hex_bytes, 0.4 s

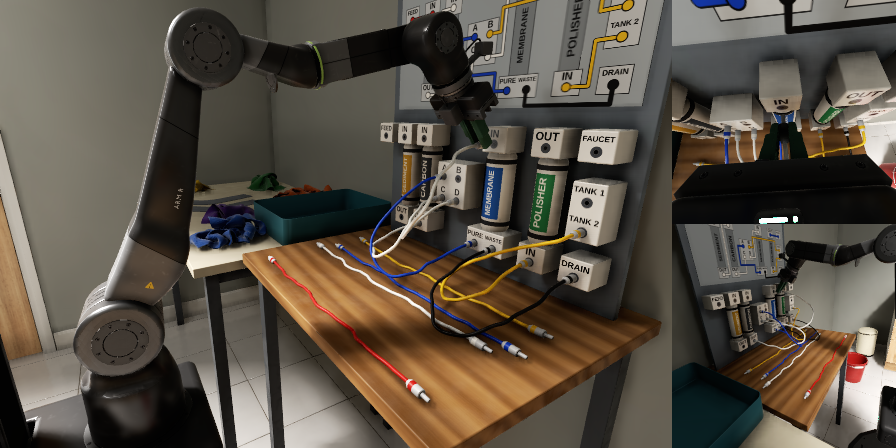R 286 61 768, 55 77 32, 50 0 -87, 12. Base. Camera 1171, 0 29 96, 100 1 0

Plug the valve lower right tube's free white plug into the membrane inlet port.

8C27F9896800800800FFF800800800
